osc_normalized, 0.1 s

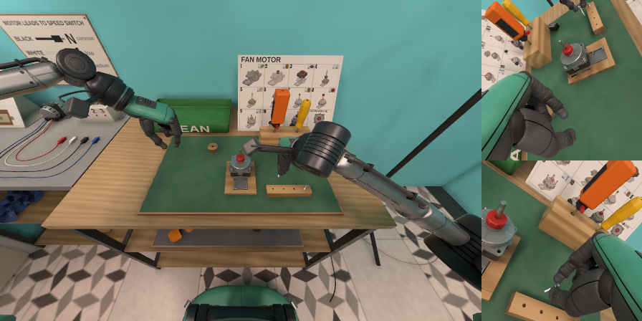R 437 -111 109, 8 0 -100, 99 -10 8, 0, tips 15 34 124, 16 55 126, 6 43 71, -10 40 64, -21 39 58. L 486 199 154, 0 0 -100, -26 97 0, 7, tips 15 -31 125, 16 -62 126, 7 -44 74, -10 -40 66, -22 -39 60. Base. Head 0 39. Camera 149 0 454, 68 0 -74, 0 -100 0

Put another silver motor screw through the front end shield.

[0.018, 0.044, 0.010, 0.001, 0.001, -0.092, 1.00, 0.000, 0.000, 0.000, 0.000, 0.000, 0.000, 0.000, 0.000, 0.000, 0.000, 0.000, 0.000, 0.000, 0.000, 0.000, 0.000, 0.000, 0.000, 0.000, 0.000, 0.000, 0.86, 0.000, 0.000, 0.000, 0.000, 0.000, 0.000, 0.000, 0.000, 0.000, 0.000, 0.000, 0.000, 0.000, 0.000, 0.000, 0.000, 0.000, 0.000, 0.000, 0.000]
